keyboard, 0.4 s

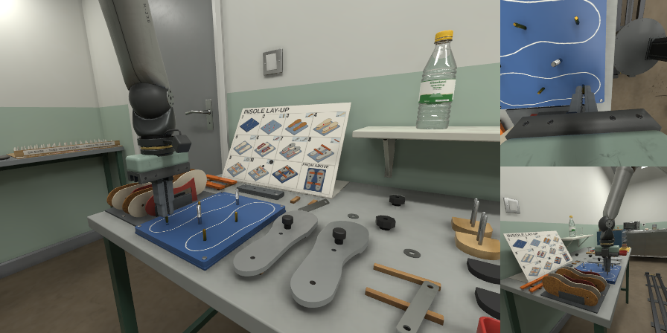R -184 187 452, 0 100 1, -59 0 -81, 4. Base. Camera 222, -1 22 98, 100 3 0

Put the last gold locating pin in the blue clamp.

> f5 w1 x4
